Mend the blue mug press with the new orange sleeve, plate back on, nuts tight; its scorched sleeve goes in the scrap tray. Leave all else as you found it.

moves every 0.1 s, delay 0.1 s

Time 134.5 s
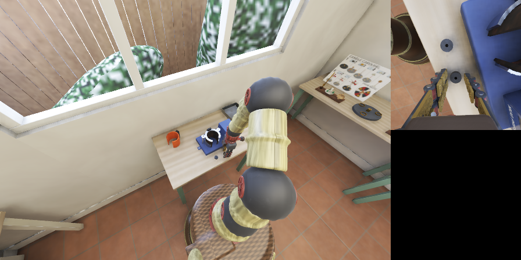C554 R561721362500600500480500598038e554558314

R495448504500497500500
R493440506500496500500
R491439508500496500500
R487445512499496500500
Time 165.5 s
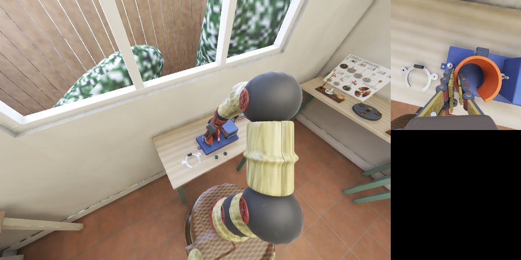C554 R529695378480597515573505568006e545547300

R502503497504499502500
R502503497503499502500
R502503497503500501500
R502503497503500501500
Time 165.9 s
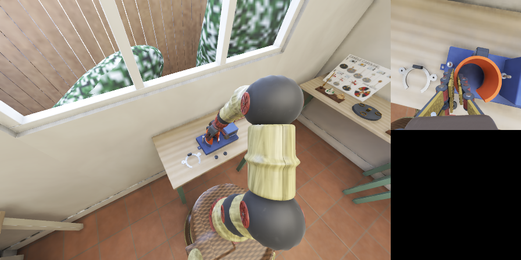C554 R530697377478596519573503569006e546549299

R501503497503500501500
R501503498502500501500
R501503498
R501503499
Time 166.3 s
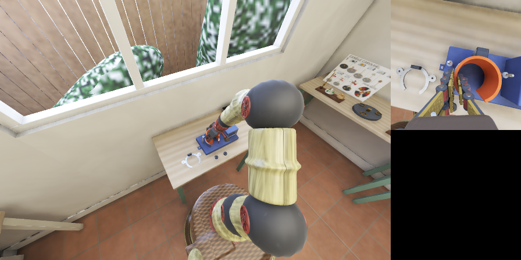C554 R530700377476595522573503569006e547550298

R500504499
R500504499
R500504498
R501504499
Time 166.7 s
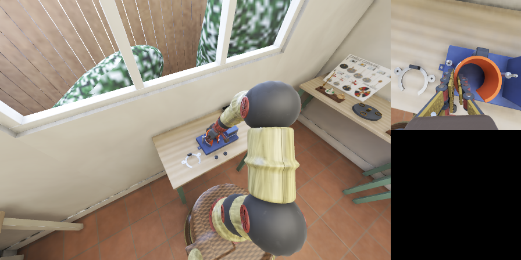C554 R530702376476595521573503569006e547551299

R501504499
R500504499
R500502499
hold
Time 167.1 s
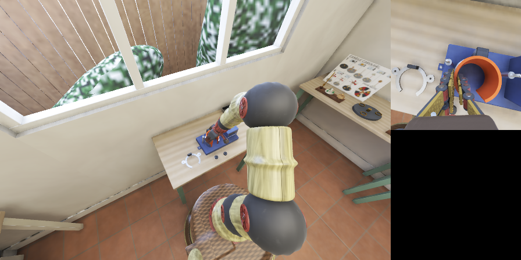C554 R530704376476595521573503569006e547553300

hold
R500498499500500500522
hold
hold
hold
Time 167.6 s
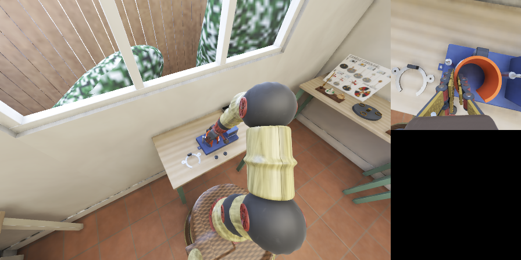C554 R530704377476595521573503569009e547553301

hold
hold
hold
hold
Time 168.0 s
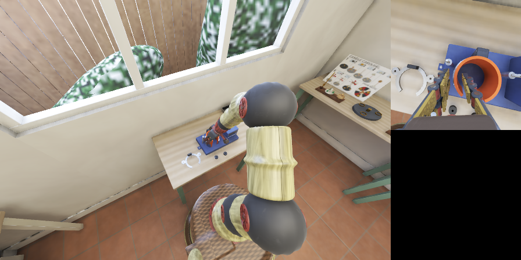C554 R530704377476595521573503569028e547553301

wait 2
R503489497
R505478494500500500503
R506466492501498499503
R505461490500495498503
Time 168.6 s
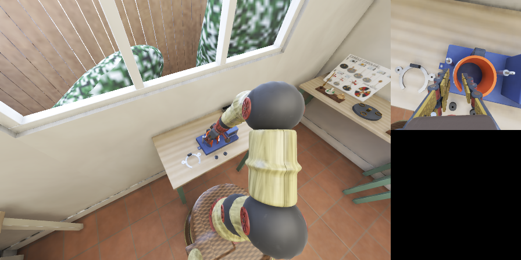C554 R532699375476595522573502569028e547551297

R498461491500490496503
R489468492499485494500
R473478490499475492500
R459486485499467490500
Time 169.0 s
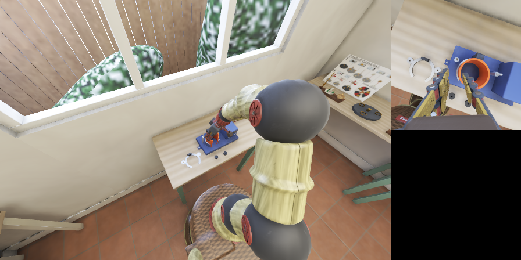C554 R529684372479596518560498580031e546543288

R450494480499462490500
R448501478499461490500
R454513481499462491500
R463525485499465492500
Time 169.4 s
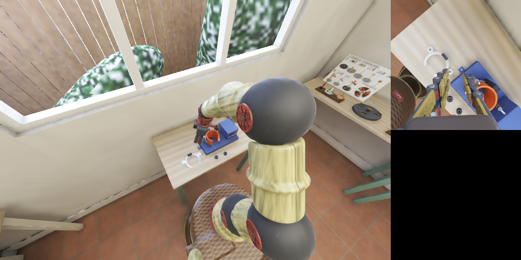C554 R509683364488599508508493599031e540541286

R474539489498468493500
R482549492498470493500
R489549494498475494500
R494542496499482496500
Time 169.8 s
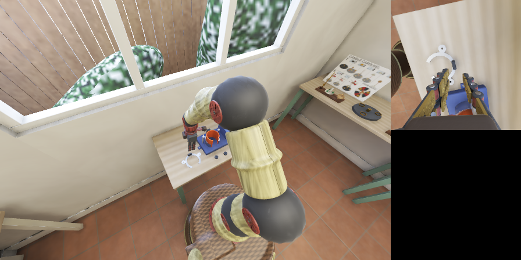C554 R499703360499600501459499591031e527551301

R498531497500491499500
R500522498500497500500
R502511499
hold
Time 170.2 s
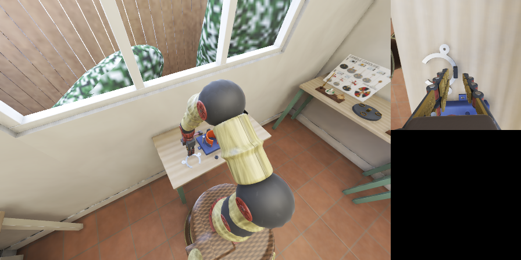C554 R498714359501600500451501587031e523556308

hold
hold
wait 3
R502499500
hold
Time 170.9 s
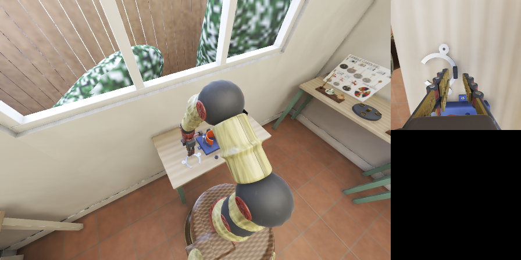C554 R498714359500600500451500587031e523557308

hold
hold
R501505498
R501512498
R501516498500499500500
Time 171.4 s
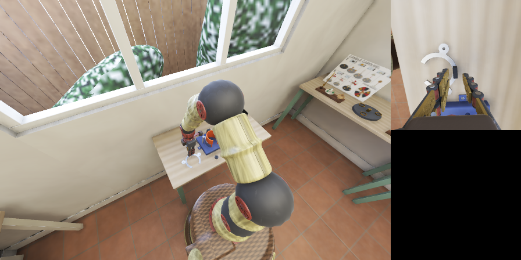C554 R498715359500600500451500587031e523557308

R501516499
R501514499
R501510499
R501504499
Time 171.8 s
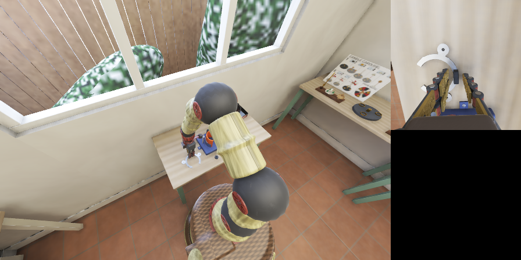C554 R498722359501600500451500587031e521561312

hold
hold
R502499500500500501469
hold
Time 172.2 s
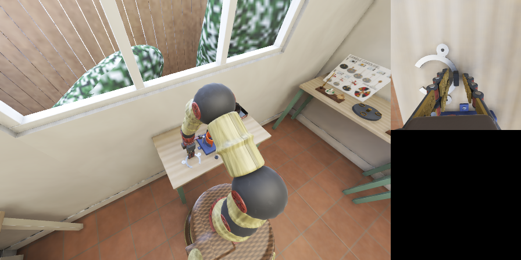C554 R498723359500600500451500587031e521562313

hold
hold
hold
hold
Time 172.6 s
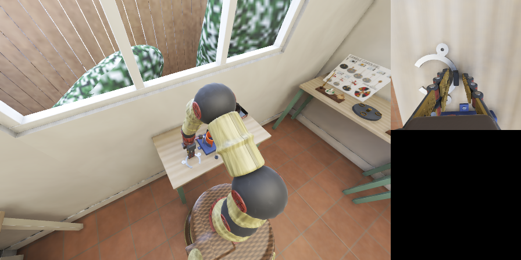C554 R498724359500600500451500587028e521562313

hold
hold
hold
hold
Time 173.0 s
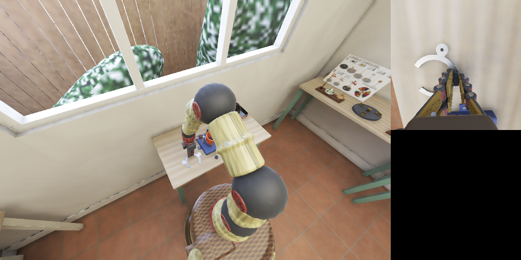C554 R498723359500600500451500587012e521562313

hold
hold
hold
hold
R501489499
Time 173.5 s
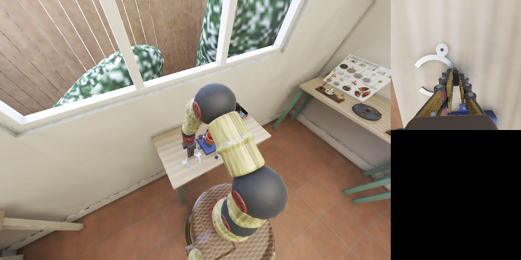C554 R498723359500600500451500587011e521562313

R501477500
R504462502500499500500
R507451504500497500500
R509443507500496500500
